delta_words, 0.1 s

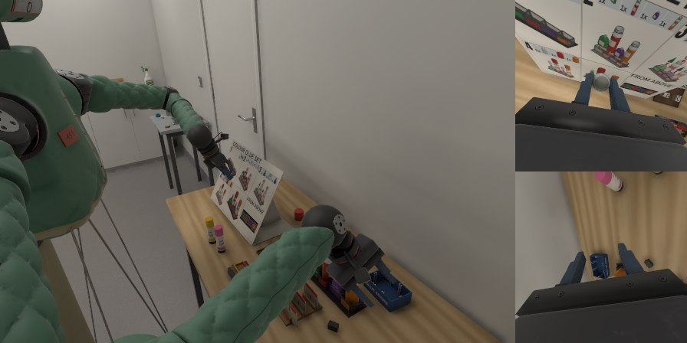R 228 546 501, 59 81 -4, -75 53 -40, 60. L -157 554 1126, 37 90 24, 54 1 -84, 30. Base. Camera 756, -3 44 90, 100 7 0

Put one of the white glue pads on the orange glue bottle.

R right 0 L right 35 up 4 near 55 cw 8 close 2 B500500500
